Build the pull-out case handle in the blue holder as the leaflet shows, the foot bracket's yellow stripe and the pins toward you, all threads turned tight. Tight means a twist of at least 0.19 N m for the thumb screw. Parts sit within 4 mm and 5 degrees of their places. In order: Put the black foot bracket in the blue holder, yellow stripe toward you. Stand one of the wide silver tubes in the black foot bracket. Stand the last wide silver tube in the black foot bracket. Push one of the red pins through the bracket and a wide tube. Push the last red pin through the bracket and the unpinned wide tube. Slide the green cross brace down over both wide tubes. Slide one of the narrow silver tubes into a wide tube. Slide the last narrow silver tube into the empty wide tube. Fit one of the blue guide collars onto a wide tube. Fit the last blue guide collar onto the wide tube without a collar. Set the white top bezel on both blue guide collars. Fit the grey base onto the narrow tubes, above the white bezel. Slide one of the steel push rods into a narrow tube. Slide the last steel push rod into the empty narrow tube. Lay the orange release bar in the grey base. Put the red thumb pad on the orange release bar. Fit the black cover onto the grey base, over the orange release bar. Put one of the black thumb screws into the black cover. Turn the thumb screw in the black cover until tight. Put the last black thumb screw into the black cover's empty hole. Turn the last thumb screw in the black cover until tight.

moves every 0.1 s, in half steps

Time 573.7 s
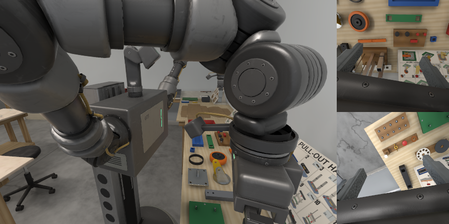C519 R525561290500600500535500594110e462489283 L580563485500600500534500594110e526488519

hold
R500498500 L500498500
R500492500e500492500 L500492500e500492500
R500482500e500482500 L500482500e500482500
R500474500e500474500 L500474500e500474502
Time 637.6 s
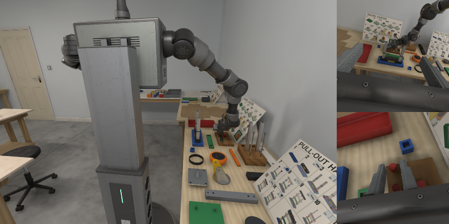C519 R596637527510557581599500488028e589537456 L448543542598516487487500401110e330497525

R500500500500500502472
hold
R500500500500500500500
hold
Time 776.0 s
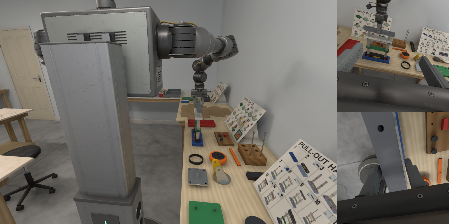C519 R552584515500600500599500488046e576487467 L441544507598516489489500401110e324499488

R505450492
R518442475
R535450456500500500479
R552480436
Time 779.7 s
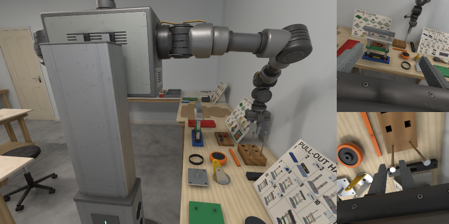C519 R615600437500600500599500488025e604490391 L441544507598516489489500401110e324499488

R500500498500500500500
hold
hold
hold
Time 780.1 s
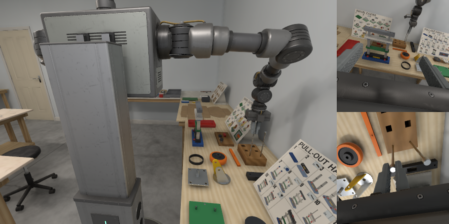C519 R615600437500600500599500488011e604490391 L441544507598516489489500401110e324499488

R500474500
R500446500
R500418500
R496402504
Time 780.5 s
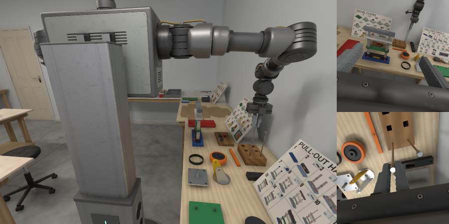C519 R615587437500600501599500488011e604490385 L442544507598516489489500401110e324499488

R488406525500492500500
R477420552498482500500
R467440578498472500500
R460458595498464500500
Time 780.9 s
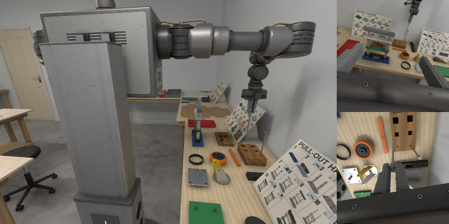C519 R610572449500600500600500503011e604488389 L441544506598516489489500401110e324499488

R456464599500460500500
R456466597500460500500
R456466595500460500500
R456466595500460500500
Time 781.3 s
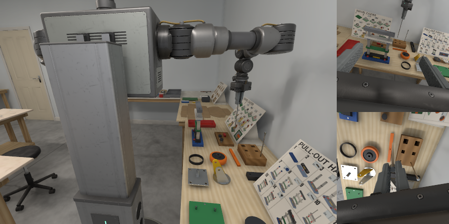C519 R601564469500600500595500532011e604484409 L441544507598516489489500401110e324499488

R456464595500460500500e482464593
R454462597500460500500e476446594
R452458593500460500500e468436592
R450456588500460500500e460434591
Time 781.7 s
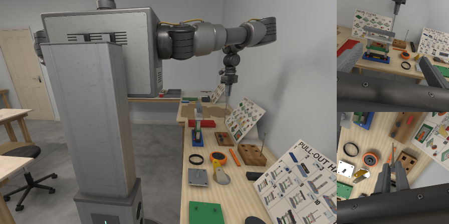C519 R591557489500600499581500558011e599475429 L442544507598516489489500401110e324499488

R448452586502460500500e454438587
R447450584502460500500
R445448578500460500500
R443446576500460500500e441448572
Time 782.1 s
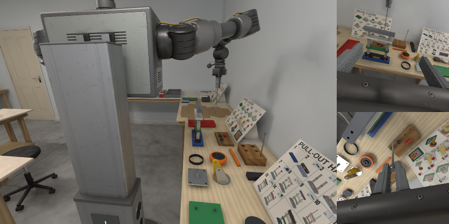C519 R579546507500600500561500580011e589464446 L441544507598516489489500401110e324499488

R441442570500460500500e436442564
R438436566502460498500
R434434563502460498500
R436436560500462500500
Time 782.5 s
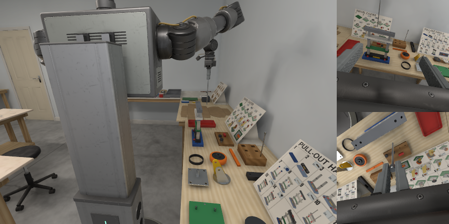C519 R566532521501600500535499594011e575453459 L441544507598515489489500401110e324499488

R436436560500462500500e415450552
R438444558500462500500e413452548
R455482541500474500500
R474522524
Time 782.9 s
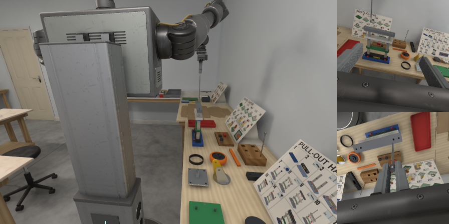C519 R554525531501600500513500599011e559445469 L441544507598515489489500401110e324498488

R493540509500498500500
R502534502
R504518500
hold
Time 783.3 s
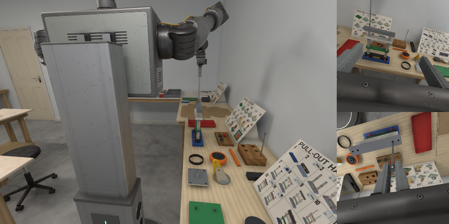C519 R555531532501600500513500599011e559449471 L442544507598516489489500401110e324499488

R496498498
hold
hold
R500502500
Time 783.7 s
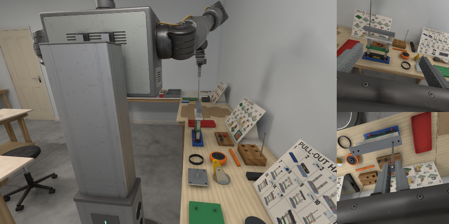C519 R554531532501600500513500599011e559449471 L441544507598515489489500401110e324499488

R498504500
R496506500
R496508500
R498508500
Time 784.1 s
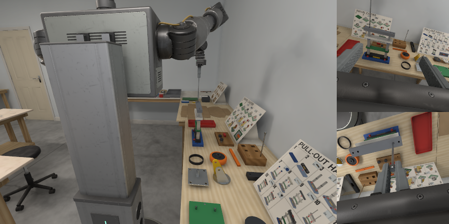C519 R553533532501600500513500599011e559449471 L441544507598515489489500401110e324499488

R500508500
hold
hold
hold
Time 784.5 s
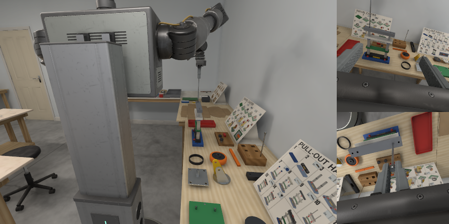C519 R554533532501600500513500599011e560450471 L442544507598516489489500401110e324499488

hold
R500522500
R500548500
R502576498
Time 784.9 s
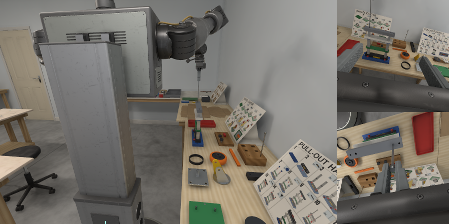C519 R553540532501600500513500599011e560453472 L441544507598515489489500401110e324499488

R502590500
R502600500e515570513
R500602500e511572513
R500602500e505570514
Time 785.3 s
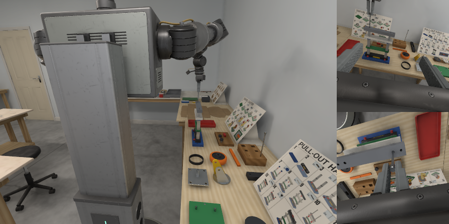C519 R554561532501600500513500599011e563466475 L442544507598516489489500401110e324499488

R500596500
R498580498
R500558500502498500500
R500540500
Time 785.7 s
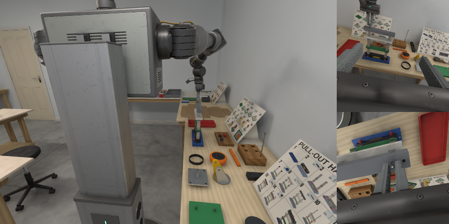C519 R554577532501600500512500599011e562478477 L441544507598516489489500401110e324499488

R500528498
hold
R500504500
hold
hold
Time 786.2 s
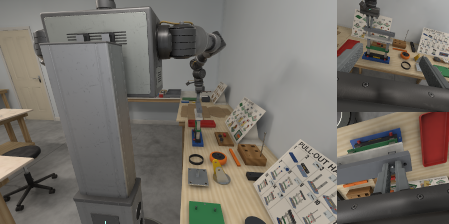C519 R554580532501600501512499599011e562480478 L441544507598515489489500401110e324499488

hold
R500500498500500500511
hold
hold
R500500500
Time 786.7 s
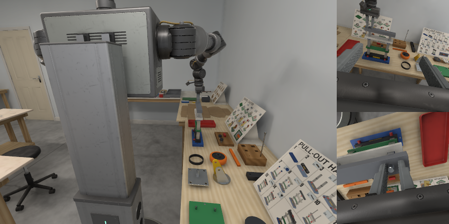C519 R554580532501600500512499599022e562480478 L441544507598515489489500401110e324499488

R500496500
R500474500500502500500
R504452496500506500500
R520450471500518500500
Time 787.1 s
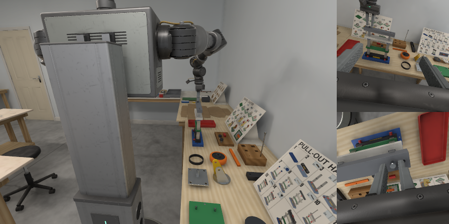C519 R554575532501600501514499599022e563477477 L441544507598515489489500401110e324499488

R542464443500530500503
R561486424500538502500
R569508415500540502500
R570518413498540500500
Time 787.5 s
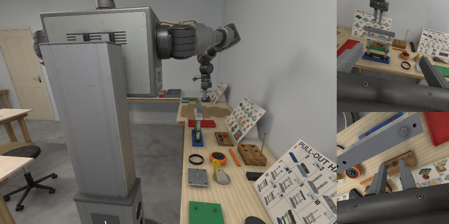C519 R565571518500600501538499592025e578474464 L441544506598515489489500401110e324499488

R568518413498540500500
R564516414500540500500
R564516414500538500500
R566518411500538500500
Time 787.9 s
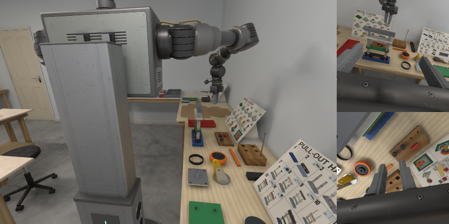C519 R580575499501600500563499577025e592477446 L441544507598515489489500401110e324499488

R568518411500538500500
R570518411500540502500
R568518413500540500500
R566518413498540500500
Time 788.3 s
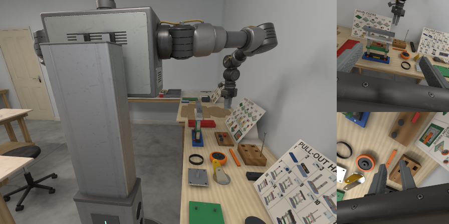C519 R594579481500600501583500556025e600481427 L442544507598516489489500401110e324499488

R566516413498538500500
R568516413500538500500
R568518411500540500500
R568518411500540500500
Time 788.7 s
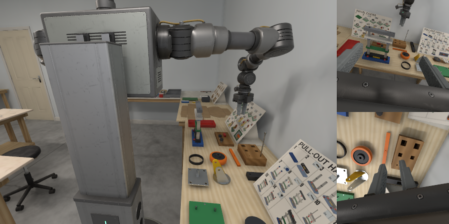C519 R609582462500600500595500530025e604486408 L441544507598515489489500401110e324499488

R568518413500538500500
R568518413500540500500
R565516416500538498500
R555514428500532498500
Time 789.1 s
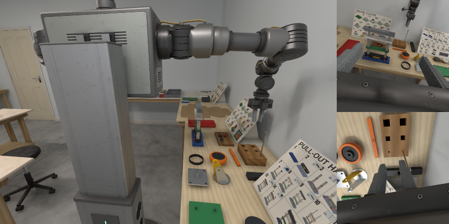C519 R623586444500600500600500502025e605489393 L441544507598516489489500401110e324499488

R546512443500526500500
R530514464500516500500
R515516481498508498500
R504512496
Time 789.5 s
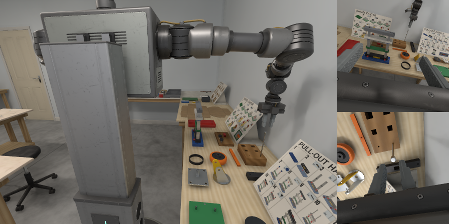C519 R630589435500600500599500488025e604490389 L442544506598516489489500401110e324499488

R500504500500500500500
hold
hold
R498518500
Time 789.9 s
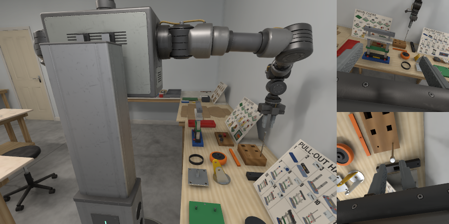C519 R630590435500600500599500488025e604490389 L441544507598516489489500401110e324499488

R498534500
R498538500
R500532500
R500524500
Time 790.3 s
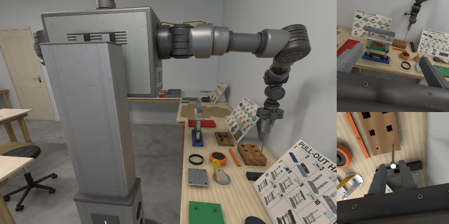C519 R630597435500600500599500488025e605490393 L441544507598516489489500401110e324499488

R500518498
hold
hold
hold
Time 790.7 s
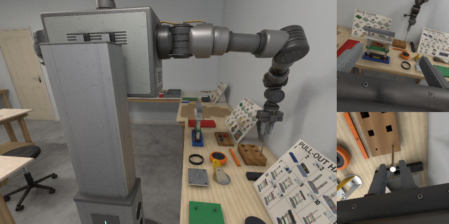C519 R630599435500600500599500488025e605490395 L441544507598516489489500401110e324499488

R500500500500502500475
hold
R500500500500500500500
hold
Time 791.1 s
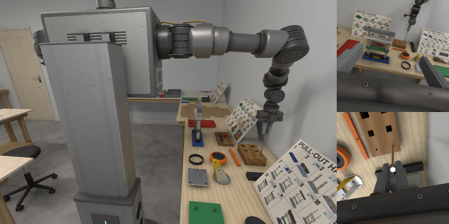C519 R630600435500600500599500488011e605490395 L441544507598516489489500401110e324499488

hold
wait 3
R498476500
R498448500
R500420498
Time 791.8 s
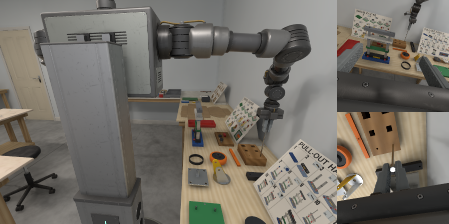C519 R630596435500600500599500488011e604490391 L442544507598516489489500401110e324499488

R498404502
R486414527500492500500
R474434558498484500500
R466464584498472500500
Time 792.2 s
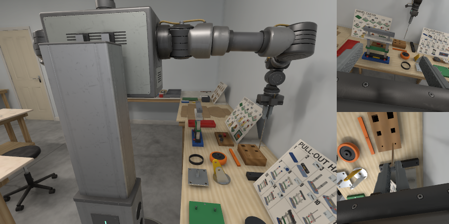C519 R628577441500600501600500493011e604489389 L441544506598515489489500401110e324499488

R458486599498464500500
R455496601500460500500
R452494599500460500500
R446484592500460500500
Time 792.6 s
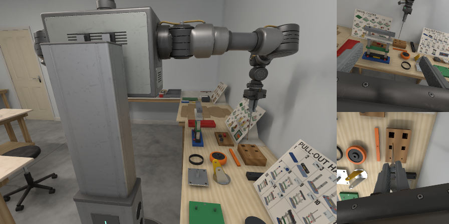C519 R618575462500600500598500521011e605486406 L442544507598516489489500401110e324499488

R437474584500460500500
R429462575502460500500e490478561 Le500502500
R424454565500460500500e486468559
R423446555500458500500e487458549
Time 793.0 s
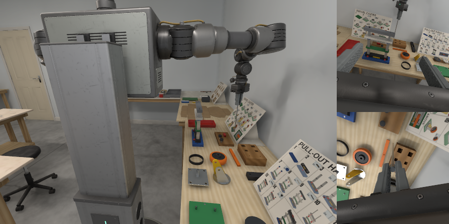C519 R604568478501600500588499548011e602482420 L442544507598516489489500401110e324499488

R421440545500458502500e485454545
R420436535500460502500e483446539
R420432531500460500500e479440540
R420430525500460500500e478444536
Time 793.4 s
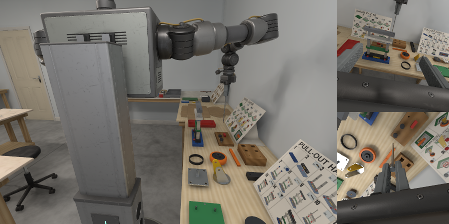C519 R587555486501600501569499572011e599471429 L442544507598516489489500401110e324499488

R419428521498460500500e474438536
R419428519498460500500e470434534
R419426517500460500500e464428532
R421428517500460502500e462432529
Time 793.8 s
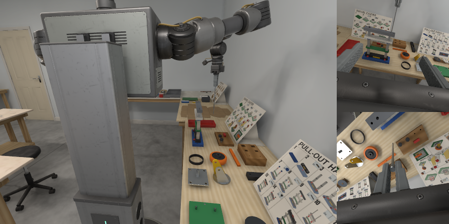C519 R570539490501600500545499589011e592457436 L441544507598516489489500401110e324499488

R419426517500460502500e456428529
R419428517500460500500e450428529
R423438517500462500500e452438529
R443480512498476500500
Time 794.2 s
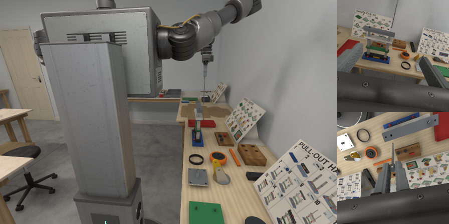C519 R553525494501600501517499599011e583442442 L441544507598515489489500401110e324499488

R466520506498490502500
R490538503500498502500
R502532502
R502518500
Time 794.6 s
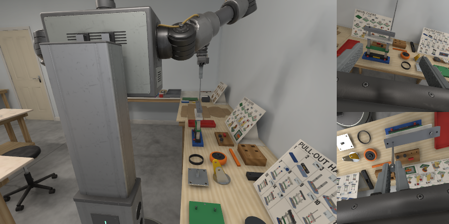C519 R549530495501600500513500599011e581444445 L442544507598516489489500401110e324499488

hold
hold
hold
hold
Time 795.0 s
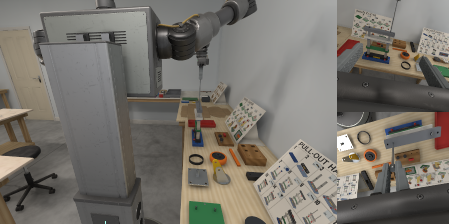C519 R549531495501600500513500599011e582445446 L441544507598515489489500401110e324499488

hold
R504500500
R504500502
hold
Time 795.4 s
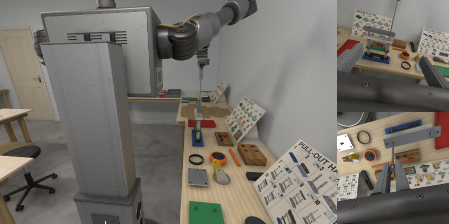C519 R550531495500600500513500599011e582445446 L442544507598516489489500401110e324499488

hold
hold
hold
R500500498
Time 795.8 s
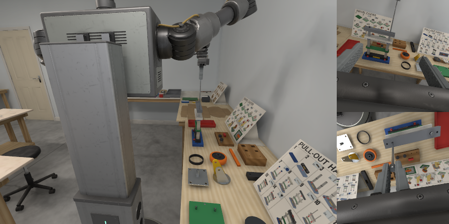C519 R549531495501600500513500599011e582445446 L441544507598516489489500401110e324499488

R500502498
R500506498
R500508498
R500510498
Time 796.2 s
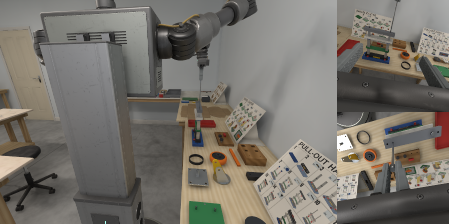C519 R549532495501600500513500599011e582445446 L441544507598515489489500401110e324499488

R500510500
R500508500
hold
hold
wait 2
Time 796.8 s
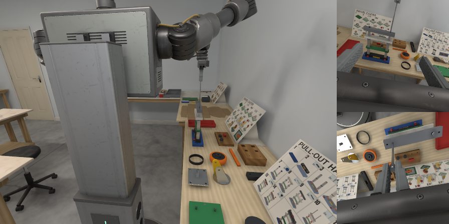C519 R549534495501600500513500599011e582446446 L441544507598515489489500401110e324499488

hold
R498498498
hold
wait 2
R498520500
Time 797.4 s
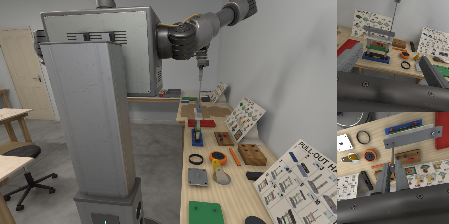C519 R549533495501600500513500599011e582446446 L441544507598516489489500401110e324499488

R500546500
R502574502
R502590502
R500600500e510570525
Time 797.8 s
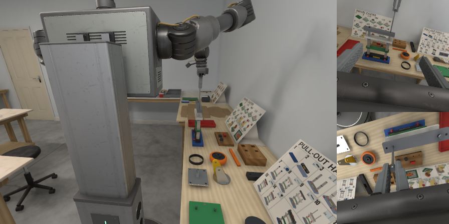C519 R549547495501600500513500599011e583454450 L441544507598516489489500401110e324499488

R500602500e510574523
R500602500e511584519
R502594500
R502580498
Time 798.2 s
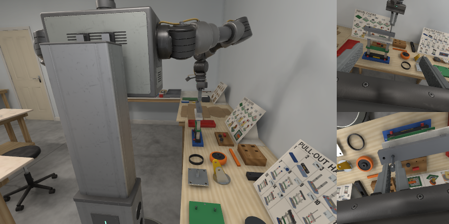C519 R549569495501600500513500599011e585471455 L441544507598516489489500401110e324499488

R500560500
R498540500e502538504
R498526500e504532500
R500512500
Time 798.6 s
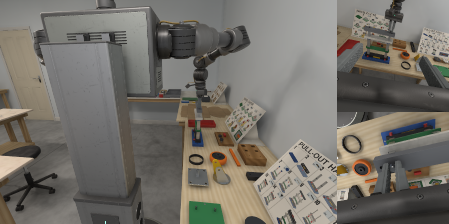C519 R549579495501600500513500599011e585479457 L441544507598516489489500401110e324499488

hold
hold
R500500498
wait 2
R500500500500500500511
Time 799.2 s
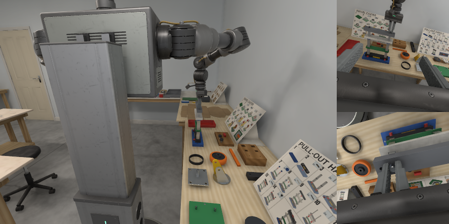C519 R549580495501600500513500599011e585479457 L441544507598515489489500401110e324499488

hold
hold
hold
R500486500
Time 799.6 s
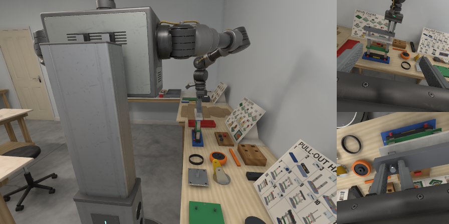C519 R549580495501600500513500599022e585479457 L441544507598516489489500401110e324499488

R500464500
R506448494
R519442483
R534468470500512500508
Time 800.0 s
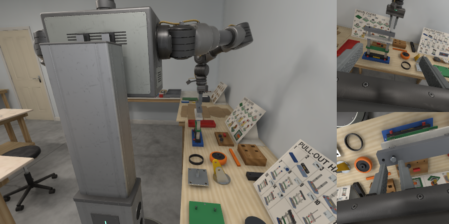C519 R550572494501600500513500599022e587474453 L441544507598515489489500401110e324499488

R549518459500532500500
R559558450498544502500
R563574448498550502500
R561574450500550500500
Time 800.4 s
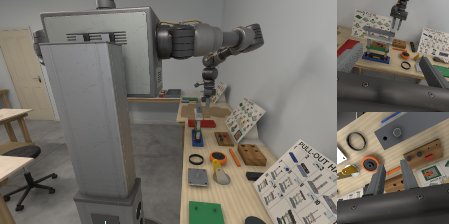C519 R562579484500600500540501592030e594480441 L441544507598516489489500401110e324499488

R561572448502552498500
R559570448502552500500
R559570448500550500500
R561572448500550500500
